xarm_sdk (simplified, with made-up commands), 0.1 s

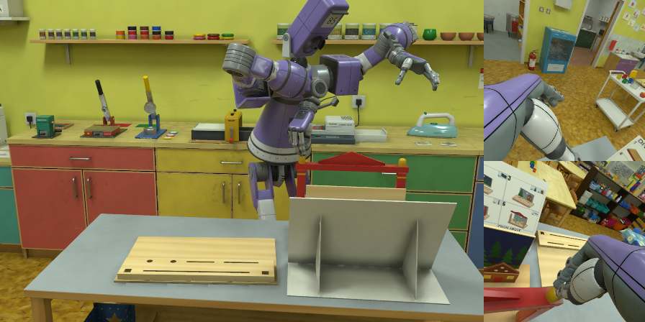R 401 -129 287, 2 1 -100, 57 -82 0, 0, tips 15 43 124, 23 50 125, 7 49 124, -10 42 58. L 477 245 513, 64 -40 -65, -53 -85 0, 96, tips 15 12 123, 21 -106 124, 4 -106 125, -13 -107 122. Base. Camera 1888 -828 704, -92 30 -27, 31 95 0
right.set_servo_cartesian([401.4, -128.9, 286.5, 179.8, -1.6, 34.9])
right.set_gripper_position(0)
right.move_thumb(15.0, 42.5, 123.9)
right.move_index(23.2, 49.6, 124.8)
right.move_middle(6.6, 49.2, 124.4)
right.move_ring(-9.9, 42.4, 58.0)
left.set_servo_cartesian([476.8, 245.4, 512.5, -179.7, -49.1, -32.4])
left.set_gripper_position(850)
left.move_thumb(15.0, 12.0, 123.1)
left.move_index(21.1, -105.7, 124.2)
left.move_middle(4.0, -106.2, 125.3)
left.move_ring(-12.6, -106.9, 121.5)
base.move(0.0, 0.0, 0.0)

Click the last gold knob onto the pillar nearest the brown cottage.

right.set_servo_cartesian([400.2, -129.3, 290.2, 179.8, -1.6, 34.9])
right.move_thumb(16.5, 52.8, 119.9)
right.move_index(22.3, 45.5, 123.5)
right.move_middle(5.9, 46.9, 122.6)
right.move_ring(-9.9, 42.8, 57.2)
left.set_servo_cartesian([476.8, 245.3, 512.6, -179.6, -49.1, -32.4])
